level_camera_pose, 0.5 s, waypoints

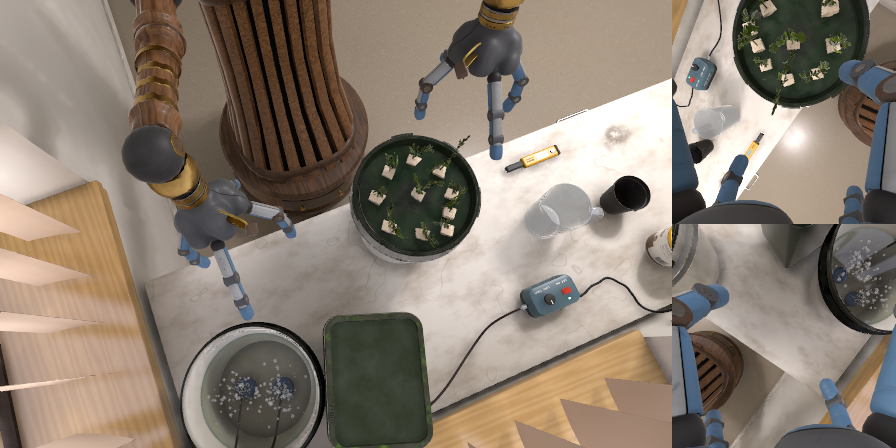R -161 847 186, 30 91 -27, -93 23 -28, 160, tips 0 -92 179, 146 0 157, 0 87 179, -146 0 157. L 271 792 457, -2 93 -36, -99 -8 -14, 160, tips 0 92 179, 146 0 158, 0 -87 179, -146 0 158. Camera 1902, 2 96 26, 100 -2 0
R460712297530591473407523472160t500500500i500500500m500500500r500500500 L568698364498593464401492486160t500500500i500500500m500500500r500500500

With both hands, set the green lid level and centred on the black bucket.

R472712309547580463415528455126t500515500m500479500 L565697372518584448409494459125t500485500m500522500
